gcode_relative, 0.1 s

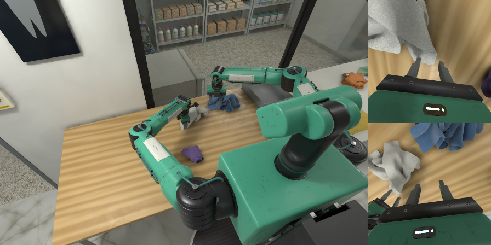R 721 -120 159, 0 -1 -100, -34 -94 1, 49. L 707 99 39, 7 -1 -100, -100 0 -7, 47. Base. Camera -103 331 990, 64 -19 -74, -31 -95 -2

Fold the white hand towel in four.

T2 G91 G1 X0.0 Y2.8 Z-5.8
